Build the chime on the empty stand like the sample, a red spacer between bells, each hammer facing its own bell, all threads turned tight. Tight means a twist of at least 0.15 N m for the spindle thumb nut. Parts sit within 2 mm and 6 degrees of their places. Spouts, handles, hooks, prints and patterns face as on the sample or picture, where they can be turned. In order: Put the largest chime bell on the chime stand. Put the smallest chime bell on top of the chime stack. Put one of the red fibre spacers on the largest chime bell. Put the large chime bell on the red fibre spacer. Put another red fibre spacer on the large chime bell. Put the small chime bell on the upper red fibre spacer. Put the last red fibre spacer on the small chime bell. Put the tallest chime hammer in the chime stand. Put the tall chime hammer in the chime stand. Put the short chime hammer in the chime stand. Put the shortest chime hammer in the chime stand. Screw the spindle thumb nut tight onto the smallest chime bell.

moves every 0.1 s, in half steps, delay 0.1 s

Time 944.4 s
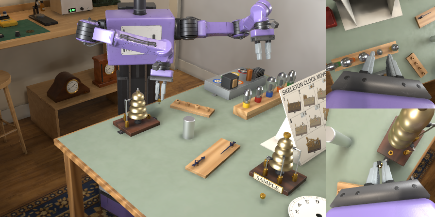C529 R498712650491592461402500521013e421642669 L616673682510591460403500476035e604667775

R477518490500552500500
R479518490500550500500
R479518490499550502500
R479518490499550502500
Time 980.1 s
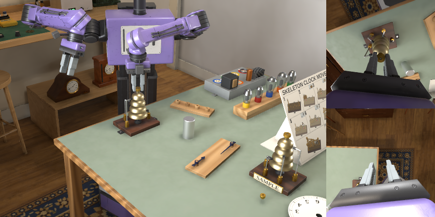C529 R404673629476591468421500561034e356635702 L476692634500600500600500506022e539634689

hold
hold
hold
hold
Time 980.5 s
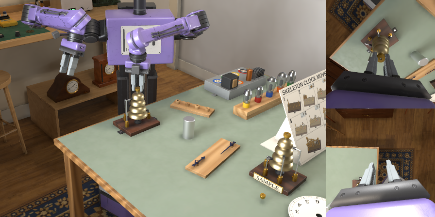C529 R404673629476591468421500561034e356635702 L476692634500600500598500482022e539634689

hold
L500500500500500500511
hold
hold
hold
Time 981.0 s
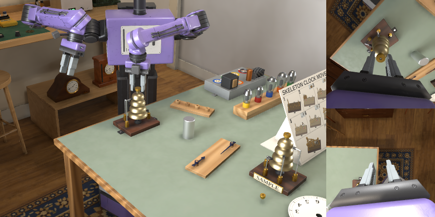C529 R404673629476591468421500561034e356635702 L476692634500600500598500482033e539634689

L500500500498486499500
L500500500500458500500
L500502500500426500500
L500502500500396500500
L502502501500376500500
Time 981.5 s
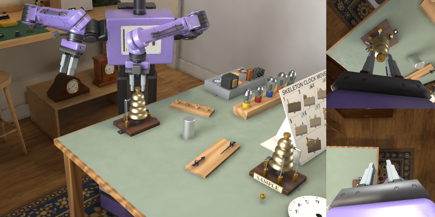C529 R404673629476591468421500561034e356635702 L476692634500600500600500506033e539634689

L502500501500366500500
L502500501500362500500
L500500500500362500500
L500500500500360500500
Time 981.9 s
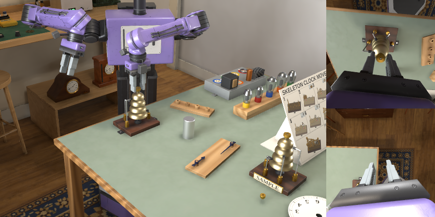C529 R404673629476591468421500561034e356635702 L476692634500600500571500571033e539634689

L500500500500360500500e499498502
L500500500500360500500
L500500500500360500500
L500500500500360500500
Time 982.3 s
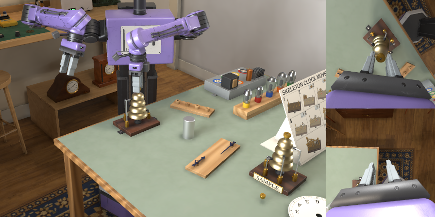C529 R404673629476591468421500561034e356635702 L476692634500600500502500600033e538634689

L500502500500360500500
L500502500500362500500
L502502501498362499500
L502500501498362499500
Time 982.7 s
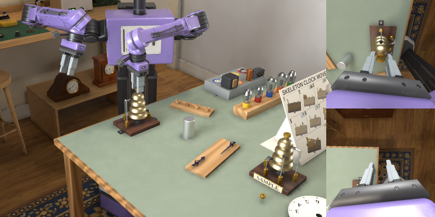C529 R404673629476591468421500561034e356635702 L476692633500600501432500574033e539635689

L502500501498360499500
L500500500499360502500
L500500500499360502500
L500500500499360502500
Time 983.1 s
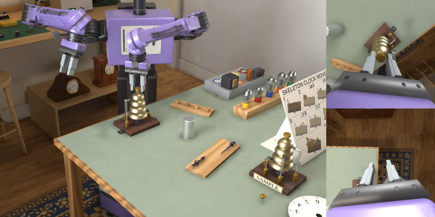C529 R404673629476591468421500561034e356635702 L476692634500600500400500507033e539635689

L500500500500360500500
L500502500500360500500e497498500
L500502500500360500500
L500502500500368500500
